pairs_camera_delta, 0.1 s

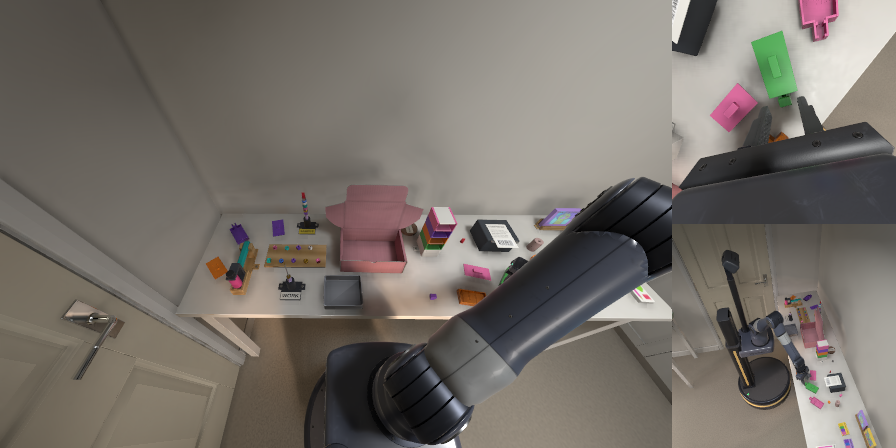R 591 198 736, 18 50 85, 74 50 -45, 40. Base. Head 0 49. Camera 752, 0 -66 -75

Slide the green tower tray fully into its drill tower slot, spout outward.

position x=-1 y=+13 z=+16 rotation rx=+0.5 ry=+0.0 rz=+0.0 | base forward=+0 left=+0 turn_left=+0.0 | head pan=+0.2 tilt=+0.0
